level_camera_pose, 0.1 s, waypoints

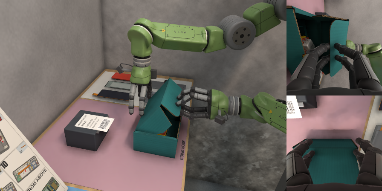R 4 435 710, 0 100 -3, 23 3 97, 112, tips 18 -64 146, 18 64 147, -18 63 147, -18 -66 146. L 131 384 629, -97 11 24, -11 -99 2, 0, tips 18 6 145, 18 -9 148, -18 -9 148, -18 9 144. Base. Camera 1342, 1 50 87, 100 -3 0
R501609427500600497523503597112t500500500i500500500m500500500r500500500 L533596407403511524489401502000t500500500i500500500m500500500r500500500 B500500500

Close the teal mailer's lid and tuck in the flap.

R507601423500599489515511598112m500501500r500499499 L532598407404515523486401503000t500488495i500526485m500526484r500478490
